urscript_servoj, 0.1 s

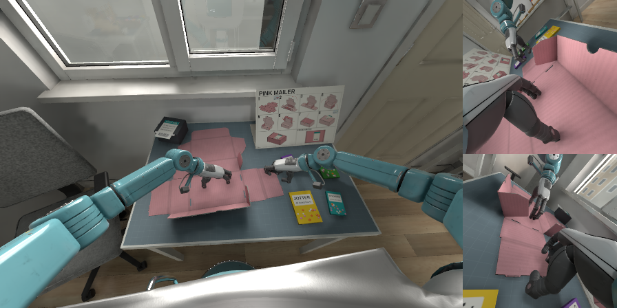R joints 42 52 -69 79 112 -33 -66, 452 -246 23, 1 15 -99, 51 85 14, 27, tips 16 17 106, 16 76 108, 6 44 74. L joints 50 15 -69 65 74 -48 -51, 467 3 17, 2 0 -100, -10 99 0, 83, tips 15 2 124, 21 -96 126, 4 -96 125. Torso joints 326. Base. Camera 134 -11 654, 60 -9 -80, -15 -99 0
servoj([0.7348, 0.9136, -1.2055, 1.3855, 1.9498, -0.5688, -1.1555]) # right
rq_move(182) # right
set_thumb([0.016, 0.017, 0.106]) # right
set_index([0.016, 0.076, 0.108]) # right
set_middle([0.006, 0.044, 0.074]) # right
servoj([0.8645, 0.2551, -1.2076, 1.1380, 1.2971, -0.8419, -0.8868]) # left
rq_move(34) # left
set_thumb([0.015, 0.002, 0.124]) # left
set_index([0.021, -0.096, 0.126]) # left
set_middle([0.004, -0.096, 0.125]) # left
set_torso([0.326])
set_base([0.000, 0.000, 0.0000])

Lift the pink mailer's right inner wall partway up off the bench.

servoj([0.7082, 0.8608, -1.1926, 1.2977, 1.9559, -0.5684, -1.1977]) # right
set_thumb([0.016, 0.018, 0.106]) # right
set_index([0.016, 0.076, 0.107]) # right
servoj([0.8687, 0.2327, -1.2293, 1.0991, 1.2842, -0.8653, -0.8826]) # left
rq_move(33) # left
set_index([0.022, -0.095, 0.126]) # left
set_middle([0.007, -0.097, 0.127]) # left
set_base([0.000, 0.000, -0.0001])
